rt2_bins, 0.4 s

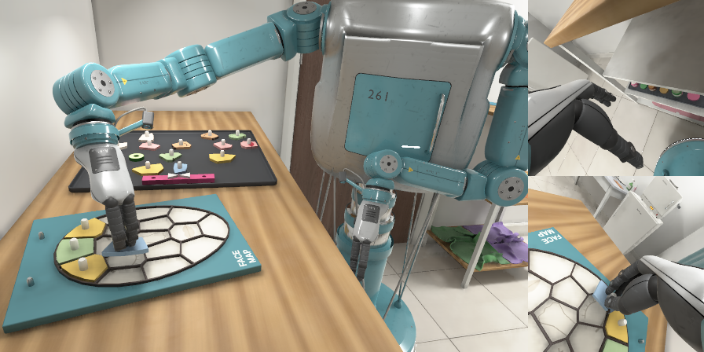R 623 -373 870, -1 1 -100, 70 71 0, 3, tips 15 39 124, 24 56 126, 7 58 125. L 269 -21 681, -13 0 -99, -99 0 13, 96, tips 15 12 123, 21 -106 124, 4 -106 125. Base. Camera 975 -53 1181, -87 -26 -42, -31 95 6

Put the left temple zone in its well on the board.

0 142 133 115 129 128 120 255 128 128 128 128 128 128 128 128 128 128 128 128 128 128 128 0 128 128 128 128 128 128 128 128 128 128 128 128
